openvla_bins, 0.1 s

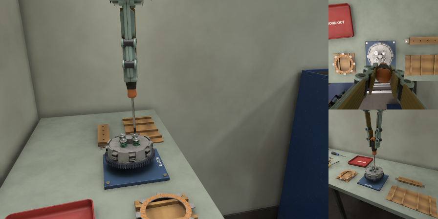R -86 -99 668, 0 95 32, -8 -32 95, 31. Base. Camera 395, 0 -95 -32

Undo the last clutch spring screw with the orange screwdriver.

128 128 129 128 158 138 31 128 128 128
